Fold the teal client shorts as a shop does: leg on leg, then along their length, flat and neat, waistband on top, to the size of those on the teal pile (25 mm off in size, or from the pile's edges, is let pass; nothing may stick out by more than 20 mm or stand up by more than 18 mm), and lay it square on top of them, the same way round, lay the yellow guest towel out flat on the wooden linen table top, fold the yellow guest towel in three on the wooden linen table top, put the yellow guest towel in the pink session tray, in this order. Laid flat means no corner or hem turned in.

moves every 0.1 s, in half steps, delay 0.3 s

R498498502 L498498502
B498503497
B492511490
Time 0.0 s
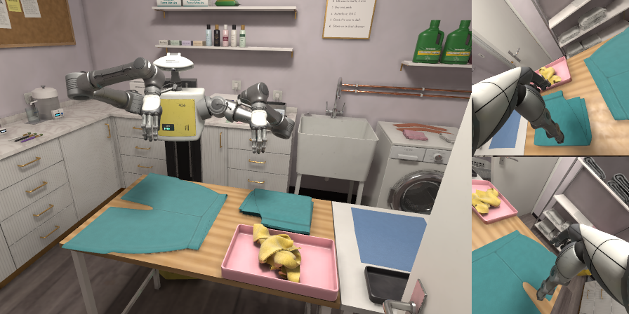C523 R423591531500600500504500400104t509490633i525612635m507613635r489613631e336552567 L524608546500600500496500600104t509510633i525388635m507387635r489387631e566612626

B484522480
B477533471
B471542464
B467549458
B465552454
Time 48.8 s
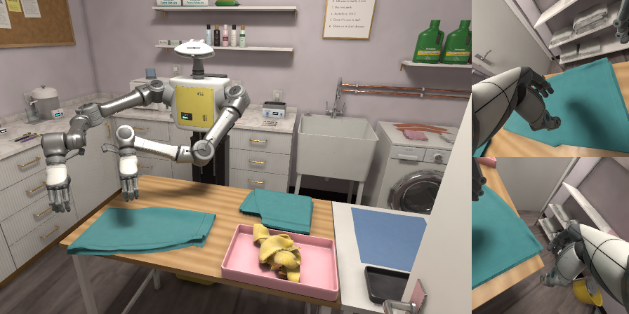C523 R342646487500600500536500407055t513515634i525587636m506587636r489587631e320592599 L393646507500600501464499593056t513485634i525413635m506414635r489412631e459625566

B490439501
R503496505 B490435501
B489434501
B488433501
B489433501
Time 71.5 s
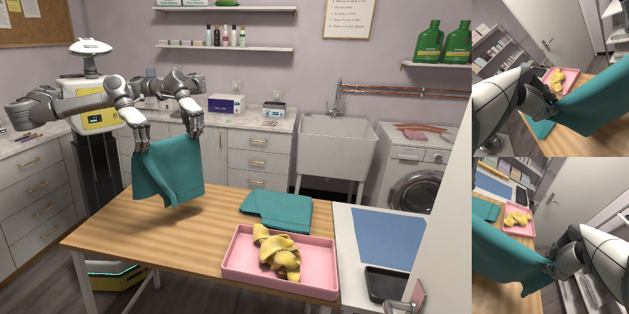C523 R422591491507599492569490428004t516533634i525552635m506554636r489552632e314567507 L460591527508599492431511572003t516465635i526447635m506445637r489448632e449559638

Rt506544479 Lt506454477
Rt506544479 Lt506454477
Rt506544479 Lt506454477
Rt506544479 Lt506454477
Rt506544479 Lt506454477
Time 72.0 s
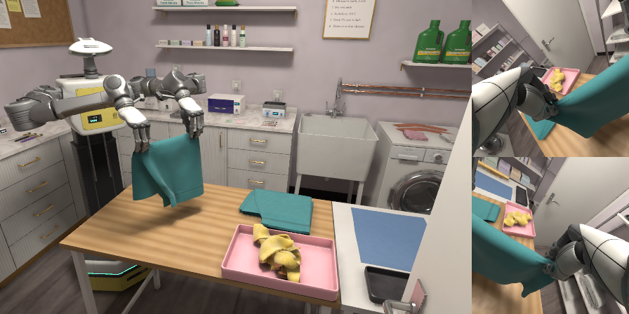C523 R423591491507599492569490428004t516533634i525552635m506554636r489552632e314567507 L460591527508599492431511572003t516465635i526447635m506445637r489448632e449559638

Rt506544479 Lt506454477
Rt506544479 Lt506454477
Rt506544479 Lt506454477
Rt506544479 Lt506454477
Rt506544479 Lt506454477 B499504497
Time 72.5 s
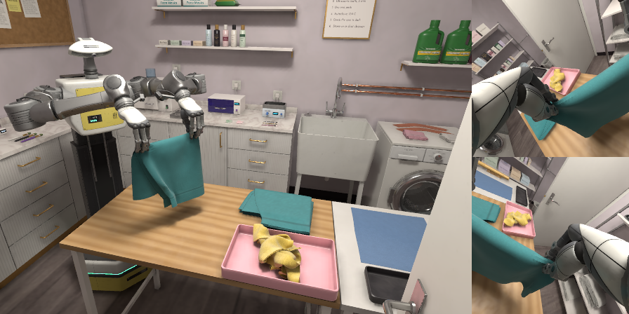C523 R423591491507599492569490428004t516533634i525552635m506554636r489552632e314567507 L460591527508599492431511572003t516465635i526447635m506445637r489448632e449559638

Rt506544479 Lt506454477 B496511490
Rt506544479 Lt506454477 B492521482
Rt506544479 L501496508t506454477 B488530474
Rt506544479 Lt506454477 B485539466
Rt506544479 Lt506454477 B482546459
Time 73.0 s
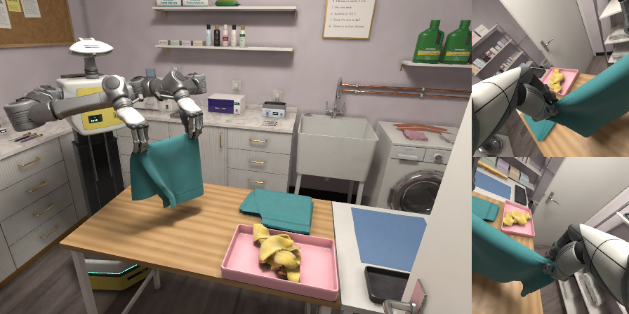C523 R421592490507599492567490427004t516533634i525552635m506554636r489552632e313567508 L459592526508599493433511573003t516465635i526447635m506445637r489448632e450559638

Rt506544479 Lt506454477 B480553454
Rt506544479 Lt506454477 B479559449
Rt506544479 Lt506454477 B478563445
Rt506544479 Lt506454477 B477565443
Rt506544479 Lt506454477 B476566442
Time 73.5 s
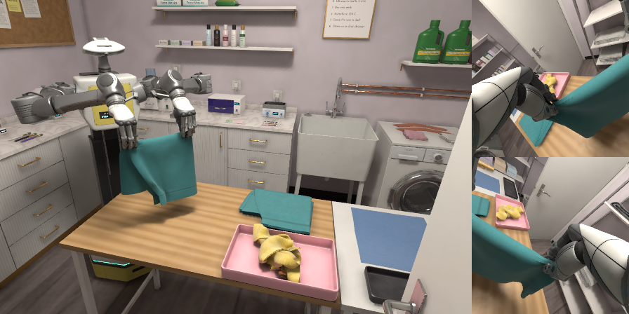C523 R406591499506599491555490417004t516533634i525552635m506554636r489552632e303567535 L450591528507599491445511583003t516465635i526447635m506445637r489448632e460559640

Rt506544479 Lt506454477 B477567442
Rt506544479 Lt506454477 B477565444
Rt506544479 Lt506454477 B478561447
Rt506544479 Lt506454477 B480556451
Rt506544479m499485492 Lt506454477 B482551455
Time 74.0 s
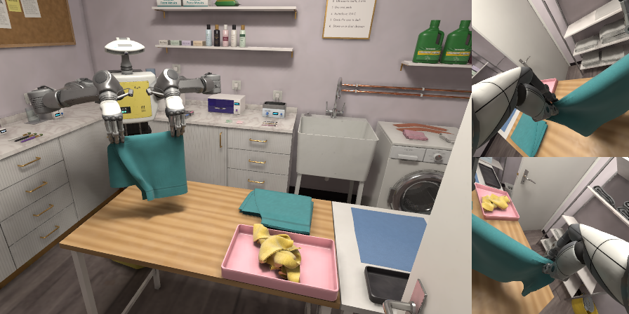C523 R391591513504599490536489407003t516533634i525552635m506554636r489552632e297567569 L440591533504599490464511593002t516465635i526447635m506445637r489448632e472559639

Rt506544479 Lt506454477 B484544461
Rt506544479 Lt506454477 B486535469
Rt506544480 Lt506454477 B490526477
Rt506544480 Lt506454477 B493517485
Rt506544479 Lt506454477
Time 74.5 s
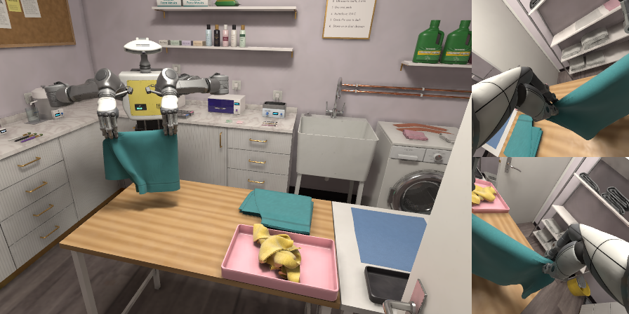C523 R382591524502599490522490403003t516533634i525552635m507553636r489552632e297567591 L433591536503599490478511597002t516465635i526447635m506445637r489448632e480559637

Rt506544479 Lt506454477 B500504498
Rt506544479 Lt506454477 B501506498
Rt506544479 Lt506454477 B501512496
Rt506544479 Lt506454477 B502517495
Rt506544479 Lt506454477 B503523494
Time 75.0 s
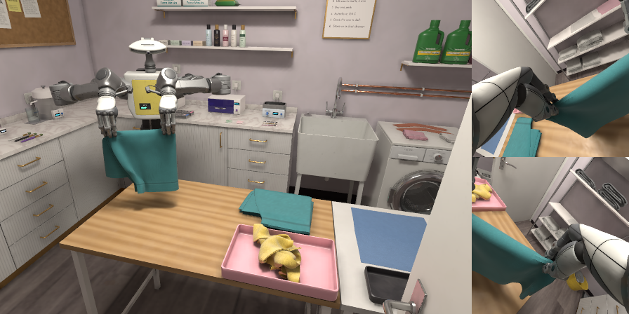C523 R380592527502599490518490402003t516534635i525552635m508554637r489552632e299567600 L431591537503599490482511598002t516465635i526447635m506445637r489448632e483559636

Rt506544479 L505496505500502502500t506454477 B503528493
Rt506544479 Lt506454477 B504533491
Rt506544479 Lt506454477 B505538490
Rt506544479 L502498502t506454477 B505542488
Rt506544479 Lt506454477 B505546487
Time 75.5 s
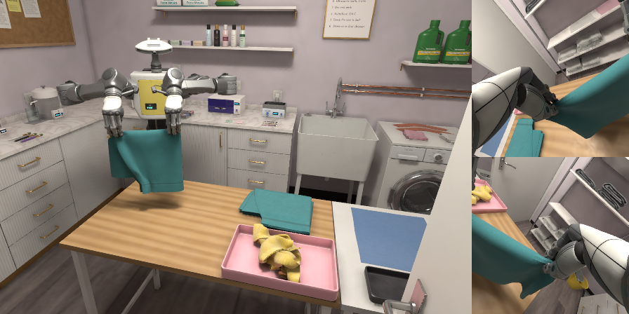C523 R387591528502599490516490402003t516534635i525552635m508554637r489552632e305567602 L439591537502599489484511598002t516465635i526447635m506445637r489448632e491559635

Rt506544479 Lt506454477 B506551486
Rt506544479 Lt506454477 B507555485
Rt506544479 Lt506454477 B507558484
Rt506544479 Lt506454477 B508561483
Rt506544479 Lt506454477 B508565482
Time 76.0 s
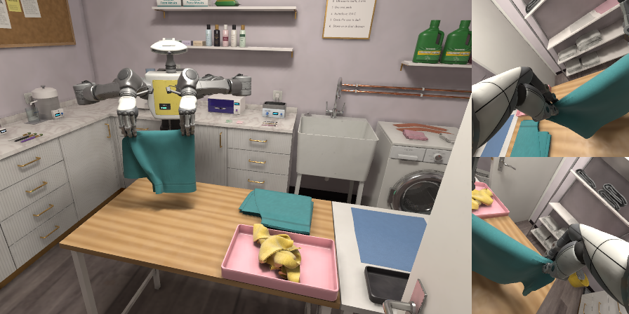C523 R404591529501599490511489401003t516534635i525552635m508554637r489552632e327567607 L456591535501599489489511599002t516465635i526447635m506445637r489448632e515559630

Rt506544479 Lt506454477 B509568481
Rt506544479 Lt506454477 B509570481
Rt506544479 Lt506454477 B509571480
Rt506544479 Lt506454477 B509573480
Rt506544479 Lt506454477 B510575479
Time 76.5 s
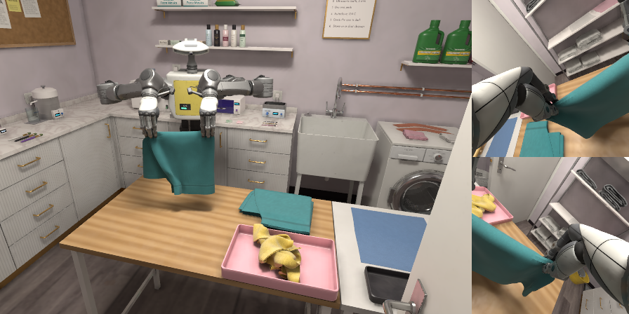C523 R425591528500599490505490401003t516534635i525552635m508554637r489552632e354567611 L478591531500599489496511599002t516465635i526447635m506445637r489448632e543559622

Rt506544479 Lt506454477 B510576479
Rt506544479 Lt506454477 B510576479
Rt506544479 Lt506454477 B510576479
Rt506544479 Lt506455477 B510576479
Rt506544479 Lt506455477 B510576479
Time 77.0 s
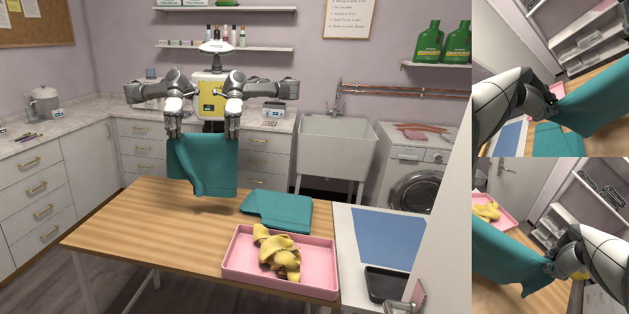C523 R450591526499599490497490401003t516534635i525552635m508554637r489552632e385567614 L502591524500599489503511599002t516465635i526447635m506445637r489448632e574559610

Rt506544479 Lt506454477 B510575479
Rt506544479 Lt506454477 B509574479
Rt506544479 Lt506455477 B509572480
Rt506544479 Lt506455477 B509570481
Rt506544479 Lt506455477 B509567481
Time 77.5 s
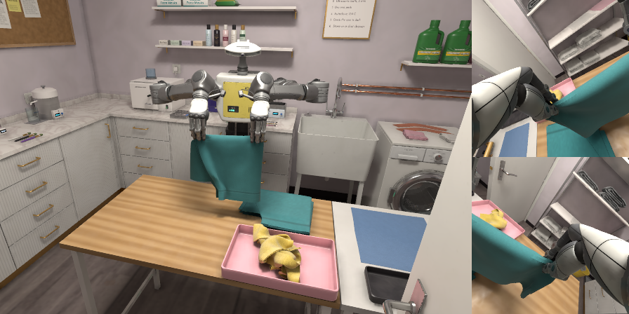C523 R474591522499599490489490401003t516534635i525552635m508554637r489552632e416567615 L526591516499599489511511599002t516465635i526447635m506445637r489448632e604559596

Rt506544479 Lt506455477 B508564482
Rt506544479 Lt506455477 B508562483
Rt506544479 Lt506455477 B507559484
Rt506544479 Lt506455477 B507555485
Rt506544479 Lt506455477 B506551486
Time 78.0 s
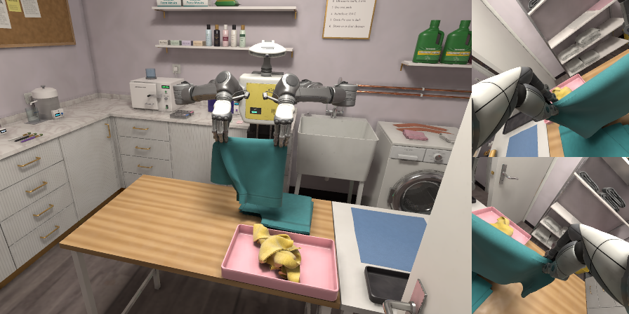C523 R495591516498599490483490402003t516534635i525552635m508554637r489552632e444567613 L547591507498599490518511598002t516465635i526447635m506445637r489448632e630559582

Rt506544479 Lt506455477 B506547487
Rt506544479 Lt506455477 B505542488
Rt506544479 Lt506455477 B505538489
Rt506544479 Lt506455477 B504533491
Rt506544479 Lt506455477 B503528492
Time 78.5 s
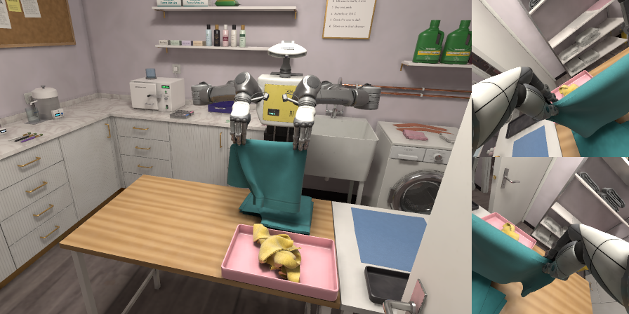C523 R510591512497599490478490403003t516534635i525552635m508554637r489552632e461567611 L561591501497599490522511597002t516465635i526447635m506445637r489448632e646559572

Rt506544479 Lt506455477 B502523494
Rt506544479 Lt506455477 B502518495
Rt506544479 Lt506455477 B502513496
Rt506544479 Lt506455477 B501507498
Rt506544479 Lt506455477
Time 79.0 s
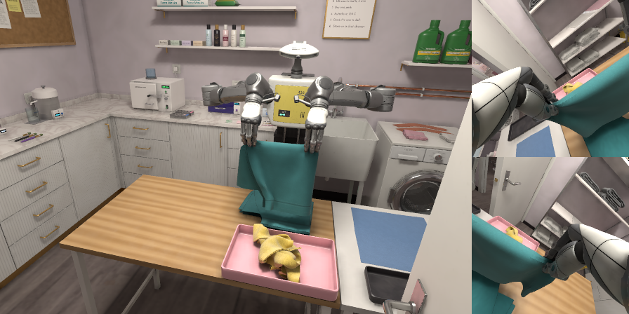C523 R519591509497599490475490404003t516534635i525552635m508554637r489552632e476567609 L570591496497599490525511596002t516465635i526447635m506445637r489448632e659559564

Rt506544479 Lt506455477
Rt506544479 Lt506455477
Rt506544479 Lt506455477
Rt506544479 Lt506455477
Rt506544479 Lt506455477
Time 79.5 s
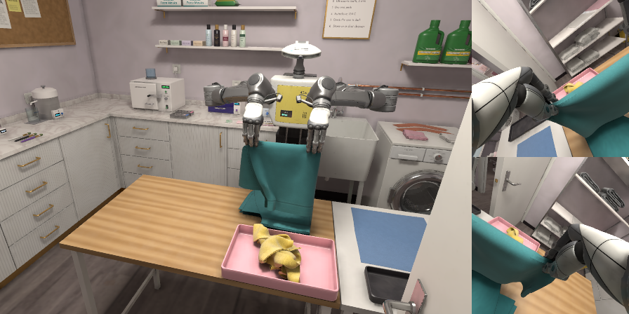C523 R520591508497599490475490404003t516534635i525552635m508554637r489552632e477567609 L571591495497599490526511596002t516465635i526447635m506445637r489448632e660559563

Rt506544479 Lt506455477
Rt506544479 Lt506455477
Rt506544479 Lt506455477
Rt506544479 Lt506455477
Rt506544479 Lt506455477
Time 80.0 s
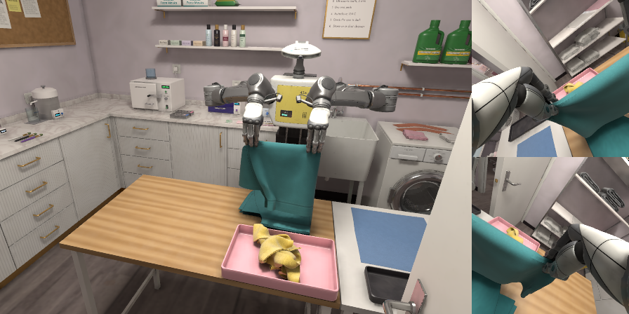C523 R520591508497599490475490404003t516534635i525552635m508554637r489552632e477567609 L571591495497599490526511596002t516465635i526447635m506445637r489448632e660559563

Rt506544479 Lt506455477
Rt506544479 Lt506455477
Rt506544479 Lt506455477
Rt506544479 Lt506455477
R500498500t506544479 L500498498t506455477
R497498493t506544479 L498498491t506455477
R496498487t506544479 L495498485t506455477
R493496480502502500500t506544479 L493496480502502500500t506455477
R494496477t506544479 L493496474502502498500t506455477
R493496472502502498500t506544479 L492496468t506455477
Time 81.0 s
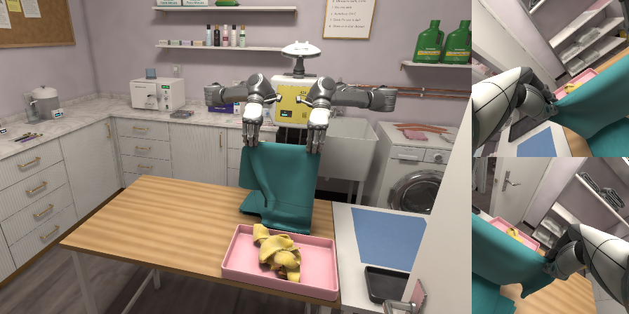C523 R519591506497599490475490404003t516534635i525552635m508554637r489552632e478567608 L570591493497599490526511596002t516465635i526447635m506445637r489448632e658559562

R490496468t506544479 L491496462500502500500t506455477
R488496463t506544479 L489498459502502500500t506455477
R489498461502502500500t506544479 L488496457502502498500t506455477
R489498461502502498500t506544479 L487498459502502498500t506455477
R488496463502502498500t506544479 L489496461t506455477
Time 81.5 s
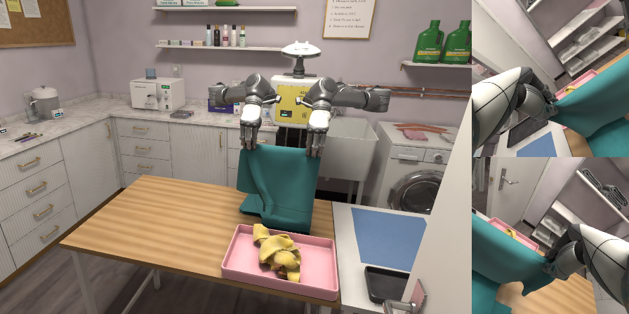C523 R517591498498600492473492404003t516534635i525552635m508554637r489552632e485566604 L568591483498600492527508596002t516465635i526447635m506445637r489448632e650559562

R488496465502502500500t506544479 L488496463502502500500t506455477
R490506466502502500500t506544479 L488506463502502498500t506455477
R490520466t506544479 L488520465t506455477
R492534476500502500500t506544479 L492532476500500498500t506455478
R498538491502502500500t506544479 L499538492t506455478
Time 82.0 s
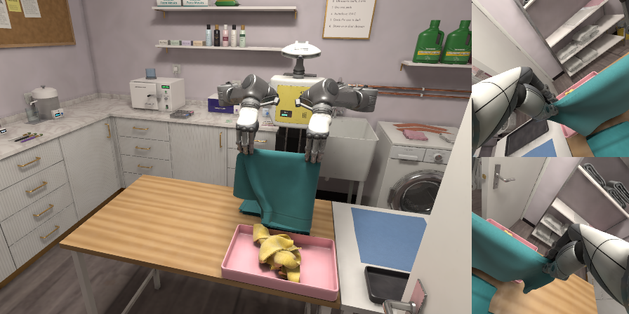C523 R514592488499600496472496404003t516534635i525552635m508554637r489552632e494564599 L565592473498600496529504596002t516465635i526447635m506445637r489448632e638559562

R504538513t506544479 L506538511500500500500t506454477
R509536528500500500500t506544479e472524509 L509536528500500500500t506454477e532522494
R510536536t506544479 L512538537t506454477e538516491
R509538538t506544479 L511538541502500500500t506454477e536522492
R509538538502500498500t506544479 L511538539t506455477e530526493
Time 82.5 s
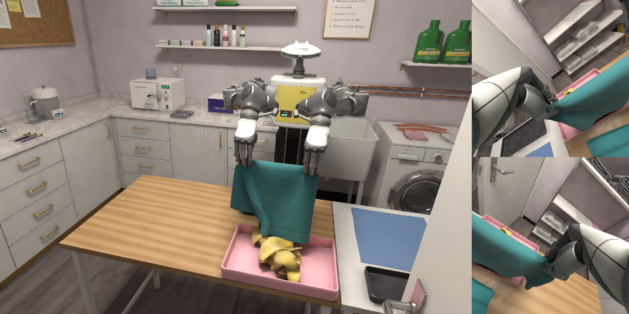C523 R513601484499600498471497404003t516534635i525552635m508554637r489552632e501567596 L564601469499600497529503596002t516465635i526447635m506445637r489448632e630563562

R510540534t506544479 L510538534t506454477
R510538532t506544479 L512538533502500498500t506454477
R510538532502500498500t506544479 L510538532t506454477
R508536534t506544479 L510536532t506454477
R510534532t506544479 L510536532502502500500t506454477
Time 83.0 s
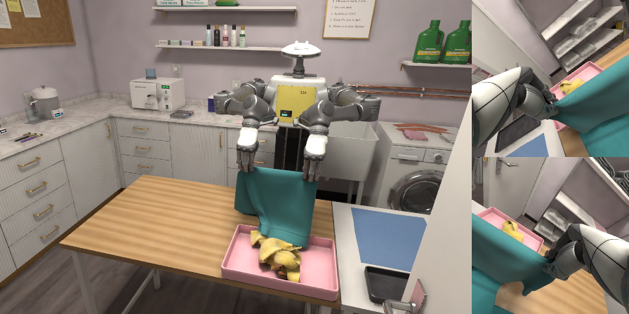C523 R516613494499600498471498404003t516534635i525552635m508554637r489552632e488576602 L566613479500600498528502596002t516465635i526447635m506445637r489448632e645570561

R510534532502500500500t506544479 L512534533t506454477
R508532534t506544479 L510532534504500499500t506454477
R508526532t506544479 L508526532t506454477
R509522530502500498500t506544479 L509522530t506454477
R507516526t506544479 L509518526t506454477
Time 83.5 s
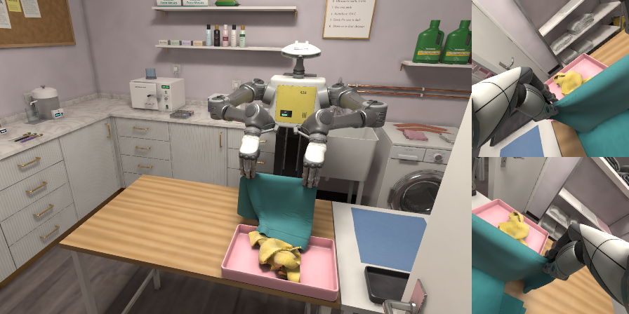C523 R518622501500600499471499404003t516534635i525552635m508554637r489552632e483581605 L569622486500600499529501596002t516465635i526447635m506445637r489448632e651574561

R508512524t506544479 L508512522t506454477e510504502
R505508519t506544479 L507508520t506454477
R503506515t506544479 L503504515t506454477
Rt506544479 L502502509t506454477
Rt506544479 Lt506454477
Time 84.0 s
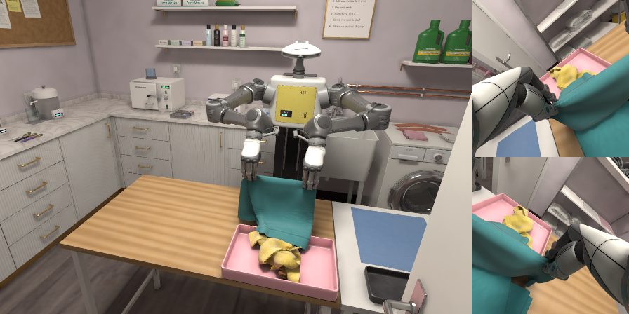C523 R520627508500600500471500404003t516534635i525552635m508554637r489552632e479586608 L571627493500600500528500596002t516465635i526447635m506445637r489448632e656577561

Rt506544479 Lt506454477
Rt506544479 Lt506454477
Rt506544479 Lt506454477
Rt506544479 Lt506454477
R501498504t506544479 Lt506454477
R502498509t506544479 L501500506t506454477
R504500513t506544479 L504502513498502502500t506454477
R505504517498500502500t506544479 L507504520t506454477
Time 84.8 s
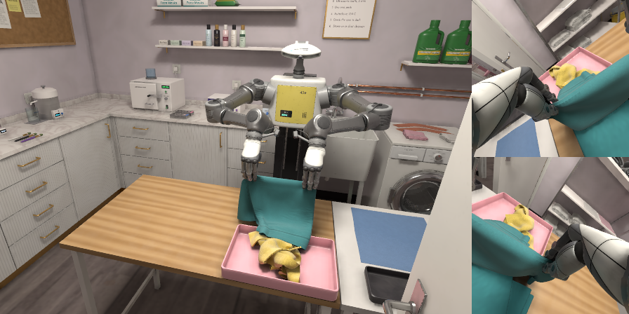C523 R520628509500600500472500404003t516534635i525552635m508554637r489552632e478586609 L571628494500600500528500596002t516465635i526447635m506445637r489448632e658577562

R506506523t506544479 L508504524498500502500t506454477
R507510530496500501500t506544479e488508510 L509508530496500501500t506454477
R510512534496500501500t506544479 L508514534496500501500t506454477
R513516539496500501500t506544479 L511518539496500501500t506454477
R511520541494500501500t506544479 L513520539493500503500t506454477
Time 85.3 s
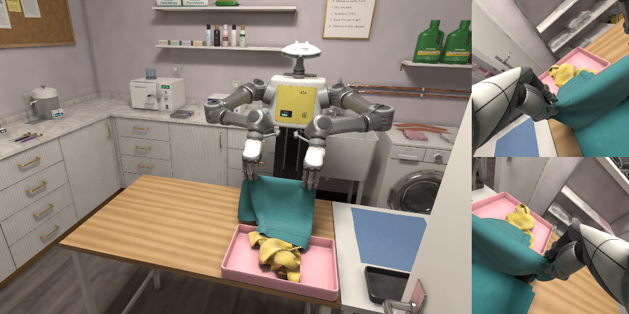C523 R522630512500600499472499404003t516534635i525552635m508554637r489552632e475588611 L572629498499600498528502596002t516465635i526447635m506445637r489448632e662579562

R513522541491500502500t506544479 L513524541491500502500t506454477
R513526541491500502500t506544479 L511524541491502502500t506454477
R511526539491500504500t506544479 L511526539489502502500t506455477
R511528539489500504500t506544479 L511530539489500504500t506455477e523530510
R511530539489500504500t506544479 L511532539489500504500t506455477e521528510
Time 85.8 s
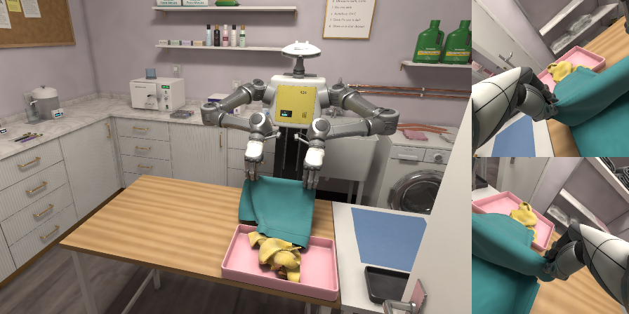C523 R525635522498600492472491404003t516534635i525552635m508554637r489552632e471594617 L574635507497600492528509596002t516465635i526447635m506445637r489448632e670585564

R512530537489500502500t506544479 L512530537489500502500t506455477
R512530537489500502500t506544479e492530519 L512530537489500502500t506455477
R511532539489500504500t506544479e494530519 L512530537489502504500t506455477
R511530539489500504500t506544479e496532520 L512532537489502504500t506455477
R512532537489500504500t506544479e498536520 L511532539489500504500t506455477
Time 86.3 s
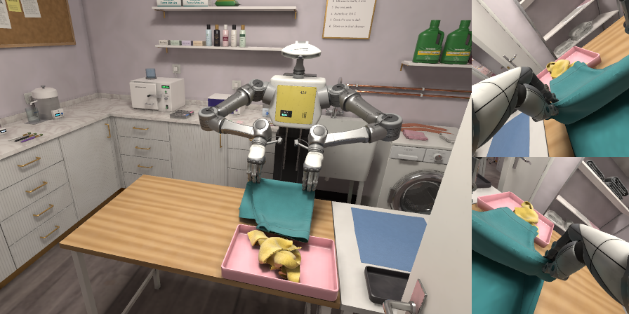C523 R527642530495598483472482406003t516534635i526552635m508554637r489552632e468601621 L577643515495598482528518594002t516465635i526447635m506445637r489448632e675592567

R510532536489500504500t506544479e498534520 L509530538489500504500t506455477
R510532536487500504500t506544479 L510530536487500504500t506455477
R512530537487500502500t506543479 L510532536487500504500t506455477
R512532537489500502500t506543479 L512534537489500502500t506455477
R510528534489502504500t506543479 L512530535489500502500t506455477
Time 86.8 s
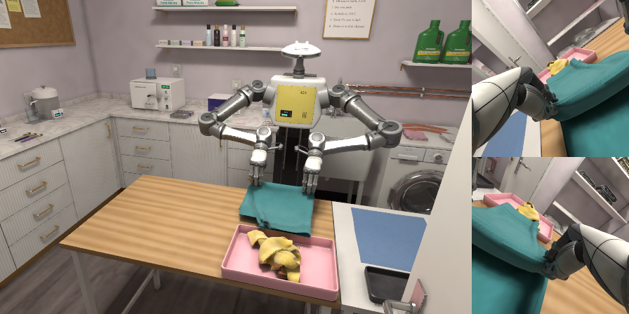C523 R529651540491596472473470408003t516534635i526553635m508554637r489552632e466611628 L580651525491595471527530591002t516464635i526447636m506445637r489448632e680603572

R510528532489502504500t506543479 L510526532489500504500t506455477
R509524528489500502500t506543479e503522515 L509522526489500502500t506455477
R506518523491500502500t506543479 L506518521491500502500t506455477
R503512517t506543479 L505514517t506455478
R503510515498500502500t506543479 L503510515496502501500t506455478e501508504
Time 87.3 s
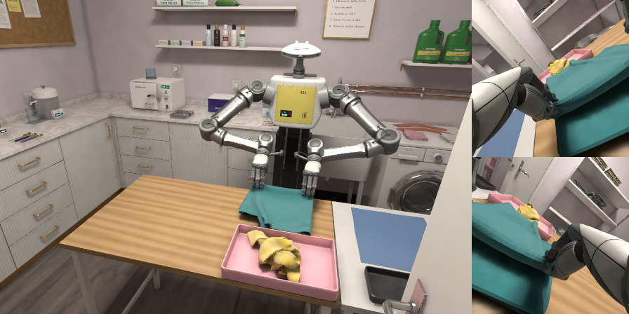C523 R532659548489592462474460412003t516534635i526553635m508554637r489552632e467620634 L582659533488592462526540588002t516464635i526446636m506445637r489448632e683613577

R502504509t506543479 L502506509t506455478e500502500
Rt506543479 Lt506455478e498500500
R500498502t506543479 Lt506455478
Rt506543479 Lt506455478
Rt506543479 Lt506455478
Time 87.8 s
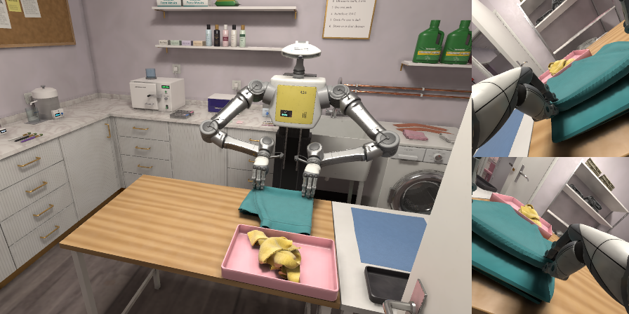C523 R533662551487590459475457414003t516534635i526553635m508554637r489552632e467622635 L583663536487590458526544586002t516464635i526446636m506445637r489448632e684616578

Rt506543479 Lt506455478
Rt506543479 Lt506455478
Rt506543479 Lt506455478
Rt506543479 Lt506455478
Rt506543479 Lt506455477
R501498504498500500500t506543479 L501498504t506455477
R503502507496500501500t506543479 L502500509496498501500t506455478
R504506513494500501500t506543479 L504504513494498501500t506455478
R505508517491500502500t506543479 L505508517491500502500t506455478
R507510520489500504500t506543479 L507510520491500502500t506455478
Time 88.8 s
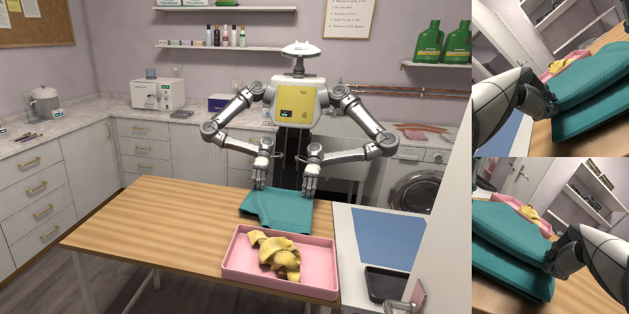C523 R533662551488590458474456414003t516534635i526553635m508554637r489552632e467623636 L583663536487590458526544586002t516464635i526446636m506445637r489448632e684616579

R507512520489500504500t506543479 L508512522491500502500t506456478
R507510520489500502500t506543479 L506510521489500502500t506456477
R506512521489500502500t506543479 L506512521489500502500t506456478
R506514521491500502500t506543479 L507512520491500502500t506456478e501514508
R505514517493500503500t506543479 L505512517493500503500t506456478e501510506
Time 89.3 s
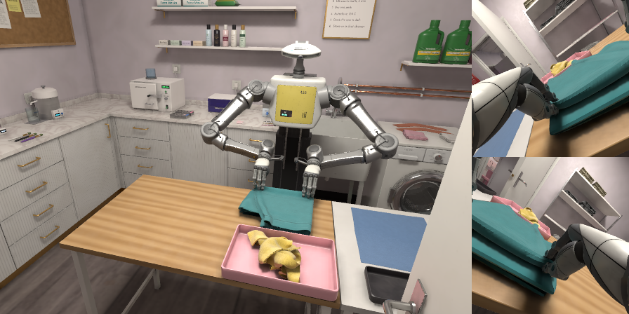C523 R534665555485586450476448418003t516534635i526553635m508554637r489552632e468627639 L584665540486586451524551582002t516464635i526445636m506445637r489448632e685621582

R504512513496500501500t506544479 L504510513496500501500t506456478
Rt506544479 L502510509t506456478
Rt506544479 Lt506456478
Rt506543479 L502508502t506456478
Rt506543479 Lt506456478
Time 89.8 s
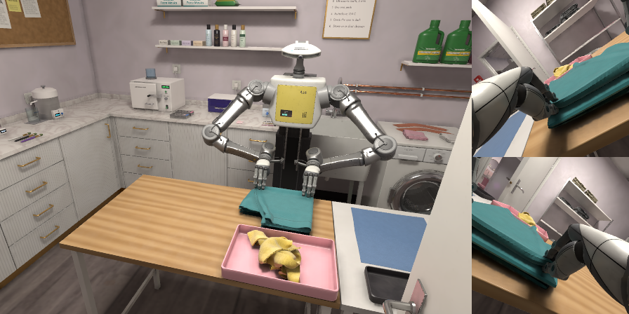C523 R535666558484581444477441422004t516534635i526553636m508555637r489552632e469631641 L585666543484581444522558578002t516463635i527445636m506444637r489448632e685624584

Rt506544479 Lt506456478
R501506504t506544479 L502506502t506456478
R501502506t506544479 L503502505t506456478
R502500509t506544479 L503500507t506456478
R502498509t506543479 L502498509t506456478
Rt506543479e499494496 L502498509t506456478
Rt506543479 Lt506456478
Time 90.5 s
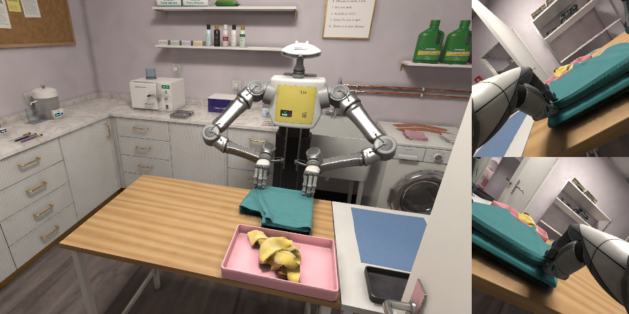C523 R535666559484581444477442422003t516535635i526553636m508555637r489552632e469631642 L585666544484581444522558578002t516463635i527445636m506444637r489448632e686624584

R501502504t506543479 Lt506456478
Rt506543479 Lt506456478
Rt506543479 Lt506456478
Rt504536484i495483491m498490493r500504500 Lt504464483i494519491m500511493r500496500
Rt501513495i499504499m499508498r500515501 L504502501t501488494i498498498m501493497r499484501
R499502504504500501500t498490499i502524500m499523499r500525500 L504502501502500498500t497513499i499478500m500482498r500474501
R500500502t497482500i500527499m499526499r500528500 L502498500t497521500i500477500m500479499r500474499
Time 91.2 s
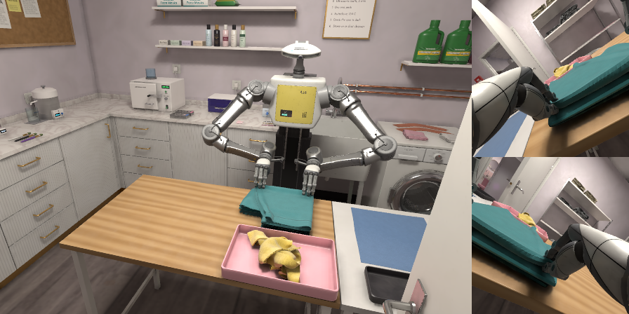C523 R536665559484581444477442422003t516535635i526553636m508555637r489552632e469630641 L586665545484582445523558578002t516463635i527445636m506444637r489448632e686624584

R500494500t496477501i499525499m499523499r500516499 L500494500t496524500i499477498m499481499
Rt498486500i498511499m499510499r500508499 L500496500t497520500i499488499m500488500
R500496502t498490500i500502500m500502500 L500498500t497518500i499496499
R500496500t499492500m500498500 L500498500t498515500
R500496502 L500494500t499503500i500502500
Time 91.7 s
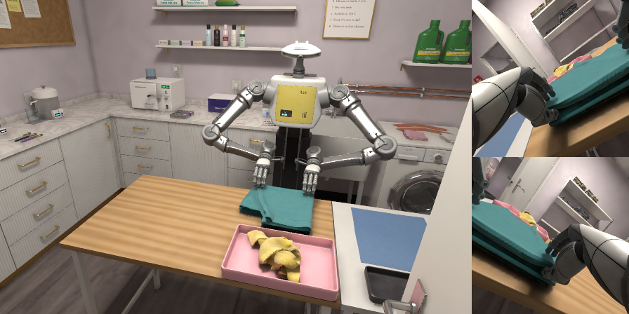C523 R535665560483582445477443421045t514522634i525584635m506584635r489582632e469630641 L586665545484582445523557579040t514475633i525418635m506420635r489418631e686623584

R501496504m500499500 L502492502t501494501
R501494504t500500501 L501492504t501492501m500501500
R501492504t501504500 L501494506
R501494504 L501494506
R501494506 L501494506
